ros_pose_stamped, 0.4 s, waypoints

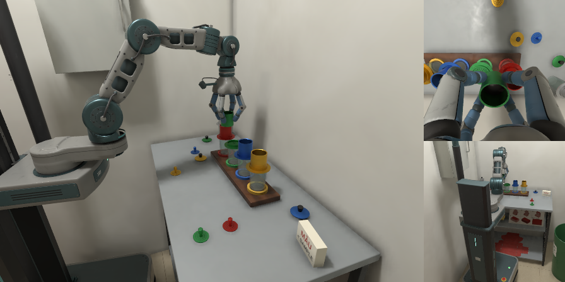R 652 110 218, 0 1 -100, 59 81 1, 46, tips 0 -33 157, 32 0 157, 0 33 157, -33 0 157. Camera 453 -749 486, 14 91 -39, 99 -17 -3
pose: {position: {x: 0.6519, y: 0.1100, z: 0.2180}, orientation: {x: -0.309, y: -0.951, z: -0.003, w: 0.001}}
gripper: {position: 0.0461}
thumb: {thumb_x: 0.0000, thumb_y: -0.0326, thumb_z: 0.1568}
index: {index_x: 0.0320, index_y: 0.0000, index_z: 0.1568}
middle: {middle_x: 0.0000, middle_y: 0.0326, middle_z: 0.1570}
ring: {ring_x: -0.0332, ring_y: 0.0000, ring_z: 0.1567}

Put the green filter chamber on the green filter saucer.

pose: {position: {x: 0.6715, y: 0.0713, z: 0.1680}, orientation: {x: -0.314, y: -0.949, z: 0.001, w: -0.002}}
gripper: {position: 0.0316}
thumb: {thumb_x: 0.0000, thumb_y: -0.0242, thumb_z: 0.1542}
index: {index_x: 0.0187, index_y: 0.0000, index_z: 0.1521}
middle: {middle_x: 0.0000, middle_y: 0.0175, middle_z: 0.1519}
ring: {ring_x: -0.0201, ring_y: 0.0000, ring_z: 0.1521}
